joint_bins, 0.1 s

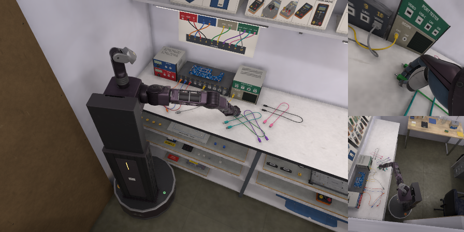R joints 81 86 -142 67 83 11 48, 342 -630 814, 21 6 -98, 78 -61 13, 9, tips 13 28 104, 18 50 105, 3 49 106, -10 44 102, -23 45 92. Torso joints 691. Base. Camera -845 -461 2125, 64 14 -76, 18 -98 -3

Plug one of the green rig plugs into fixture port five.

128 128 128 128 128 128 128 0 128 130 127 128 126 127 128 127 128 128 127 128 128 128 128 128 128 128 128
